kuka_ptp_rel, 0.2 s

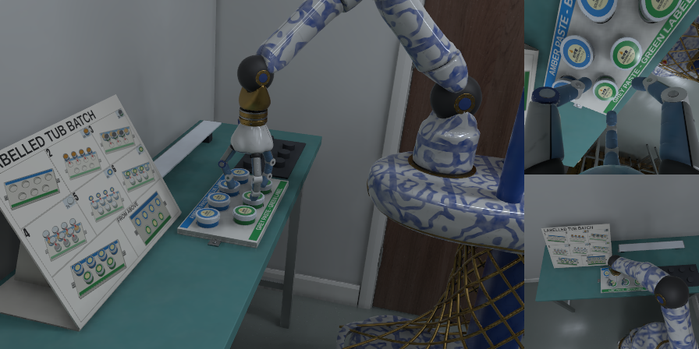R joints -14 36 16 99 -13 47 -139, 494 207 88, 0 0 -100, -100 9 0, 66, tips 0 -41 147, 36 20 147, -35 20 147. Torso joints 501. Base. Camera 308 1246 578, 14 -91 -40, -98 -18 6

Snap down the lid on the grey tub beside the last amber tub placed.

PTP_REL {A1 -1.92, A2 1.71, A3 0.20, A4 -2.70, A5 -0.80, A6 1.38, A7 1.01}
GRIP(65.7)
